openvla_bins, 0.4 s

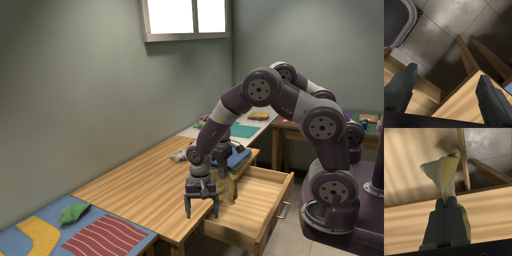R 127 189 1055, 7 95 31, -54 29 -79, 3. L 35 283 849, 6 94 33, -100 4 8, 80. Base. Camera 1485, -7 -94 -32

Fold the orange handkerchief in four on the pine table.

142 154 133 98 123 148 15 128 128 128 128 128 128 217 128 128 128
